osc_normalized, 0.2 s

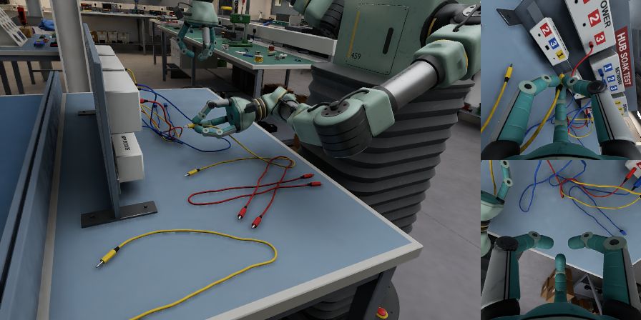R 499 -255 234, 5 0 -100, 0 -100 0, 26, tips 0 -21 132, 18 11 132, -19 10 133. L 562 -61 108, 99 0 -17, 17 0 99, 4, tips 0 10 146, 9 -5 146, -9 -5 146. Base. Camera 791 623 384, -41 -79 -46, -90 42 8

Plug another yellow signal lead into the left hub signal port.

[-0.081, -0.102, -0.012, 0.006, 0.035, -0.003, 0.63, 0.000, 0.000, 0.000, 0.000, 0.000, 0.000, 0.000, 0.000, 0.000, 0.202, 0.007, -0.137, 0.003, 0.001, 0.005, 1.00, 0.000, -0.008, -0.006, 0.000, 0.000, 0.000, 0.000, 0.000, 0.000, 0.000, 0.000, 0.000]
